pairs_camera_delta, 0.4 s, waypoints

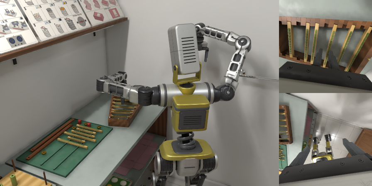R 376 -216 1702, 1 91 42, 100 -4 6, 110. L -123 67 1923, 1 90 43, 15 -42 89, 21. Base. Camera 960, -1 -91 -42

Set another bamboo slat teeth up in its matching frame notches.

R: position x=+0 y=+0 z=+0 | L: position x=-92 y=+41 z=-128 rotation rx=-0.3 ry=+3.9 rz=+2.1 | base forward=+0 left=+0 turn_left=+0.0
